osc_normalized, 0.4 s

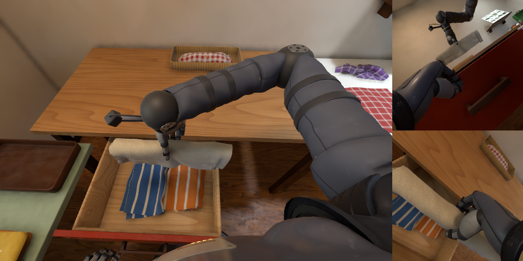R 402 -26 957, -23 6 -97, 94 -24 -24, 47, tips 17 4 124, 21 66 125, 4 65 126, -13 63 122, -28 86 109. L 181 209 782, 56 -55 -61, -43 43 -79, 0, tips 15 -43 124, 21 -53 125, 4 -51 125, -12 -51 121, -27 -53 109. Base. Head -18 54. Camera 120 -22 1404, 56 -18 -81, -31 -95 0

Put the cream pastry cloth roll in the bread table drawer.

[0.015, 0.284, -0.163, 0.005, 0.028, -0.001, 0.35, 0.000, 0.000, 0.000, 0.000, 0.000, 0.000, 0.000, 0.000, 0.000, 0.000, 0.000, 0.000, 0.000, 0.000, 0.000, 0.000, 0.000, 0.000, 0.000, 0.000, 0.000, 1.00, 0.000, 0.000, 0.000, 0.000, 0.000, 0.000, 0.000, 0.000, 0.000, 0.000, 0.000, 0.000, 0.000, 0.000, 0.000, 0.000, 0.000, 0.000, 0.000, 0.000]
